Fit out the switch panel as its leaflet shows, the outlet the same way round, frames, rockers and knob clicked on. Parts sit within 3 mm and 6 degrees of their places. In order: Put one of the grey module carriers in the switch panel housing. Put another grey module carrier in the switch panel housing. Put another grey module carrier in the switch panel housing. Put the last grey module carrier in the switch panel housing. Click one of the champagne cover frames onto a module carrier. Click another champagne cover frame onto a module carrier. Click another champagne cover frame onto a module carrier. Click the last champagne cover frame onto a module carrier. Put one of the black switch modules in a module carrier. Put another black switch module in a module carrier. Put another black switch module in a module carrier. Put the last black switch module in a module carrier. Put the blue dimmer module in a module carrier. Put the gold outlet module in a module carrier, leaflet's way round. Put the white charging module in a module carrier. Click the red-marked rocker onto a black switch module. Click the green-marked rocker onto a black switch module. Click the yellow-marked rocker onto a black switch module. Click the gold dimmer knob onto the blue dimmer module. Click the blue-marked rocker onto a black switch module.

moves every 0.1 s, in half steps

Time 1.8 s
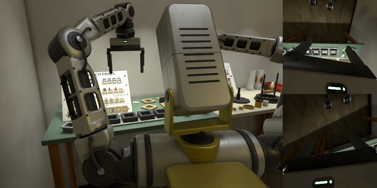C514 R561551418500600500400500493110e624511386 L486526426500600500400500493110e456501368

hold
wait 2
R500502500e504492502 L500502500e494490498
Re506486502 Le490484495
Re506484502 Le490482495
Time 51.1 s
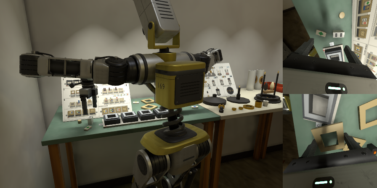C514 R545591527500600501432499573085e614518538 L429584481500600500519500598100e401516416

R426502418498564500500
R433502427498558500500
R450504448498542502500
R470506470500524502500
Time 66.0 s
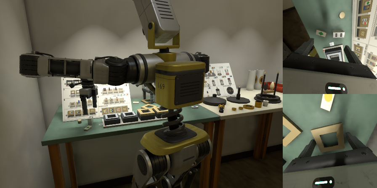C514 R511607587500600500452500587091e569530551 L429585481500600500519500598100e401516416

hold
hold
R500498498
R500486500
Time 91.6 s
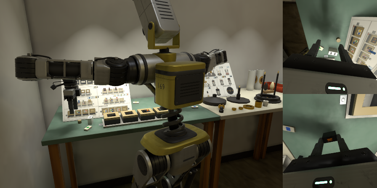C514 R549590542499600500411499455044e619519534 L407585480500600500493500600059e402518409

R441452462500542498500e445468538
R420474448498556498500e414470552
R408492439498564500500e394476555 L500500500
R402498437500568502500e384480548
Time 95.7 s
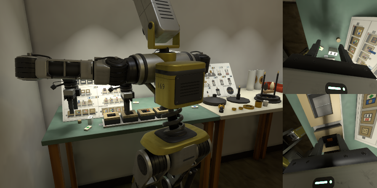C514 R478594495500600500472500596044e531516538 L407585480500600500493500600059e402517409

hold
hold
R500500500500500500510
R500500500500500500508
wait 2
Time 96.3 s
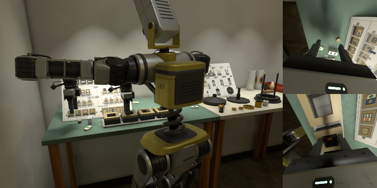C514 R478594495500600500472500596052e531516538 L407585480500600500493500600059e402517409

R500494500
R500484500e504482500
R508480507
R521482518500502500500
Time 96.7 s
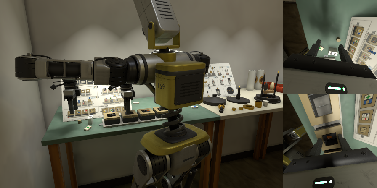C514 R478591495500600500472500596052e531513538 L407585480500600500493500600059e402518409

R539488537500504500500
R560494558500506500500
R575498572500508500500
R583500578500508500500
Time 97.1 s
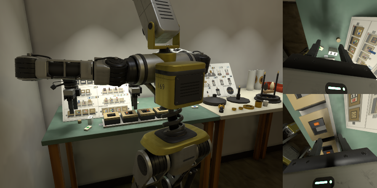C514 R490589507499600500477500597052e547511546 L407585480500600500493500600059e402518409

R584500580500508500500
R584500580500508500500
R586500580500508498500e612492506
R586500582500508498500
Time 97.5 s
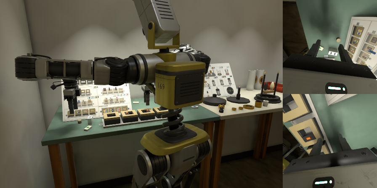C514 R509589525499600500483500598052e573510550 L407585480500600500493500600059e402517409

R584500580500508500507
R584502580502508500500
R586502582502508498500
R586500582500508498500
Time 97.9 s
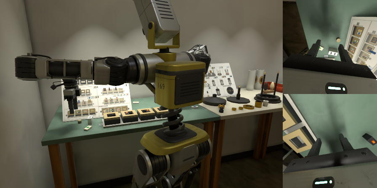C514 R526590541499600500488499599059e597512546 L407585480500600500493500600059e402517409

R584500580500508498500e575506467
R584500580500508500500e569506465
R584500582500508500500e556512468
R586500582500508498500e546512471
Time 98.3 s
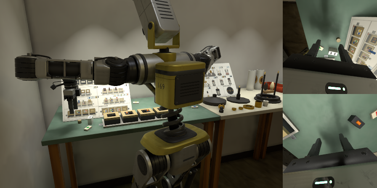C514 R547590562499600500495500600059e613515539 L407585480500600500493500600059e402517409

R586500580502508498500e538512475
R584500580502508500500e528508480
R584500582500508500500
R584500582500508498500
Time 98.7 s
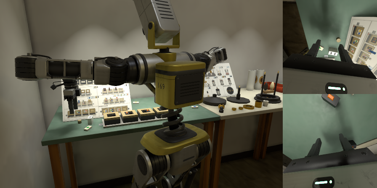C514 R566590580499600500501500600059e619517534 L407585480500600500493500600059e402517409

R581502576502508498500
R571502567502508500500
R554504552
R534506533500502498500
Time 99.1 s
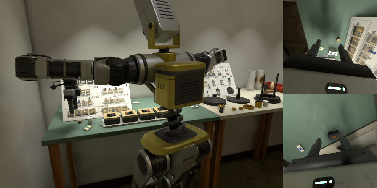C514 R581590595499600500506500600059e619518535 L407585480500600500493500600059e402517409

R517506517
hold
R500500502
hold
hold
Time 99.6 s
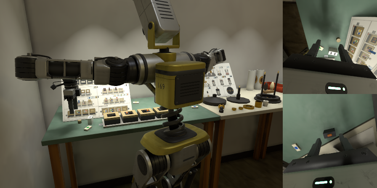C514 R583591597500600500507500600059e618519536 L407585480500600500493500600059e402517409

hold
R498510500
R498520500
R498526500
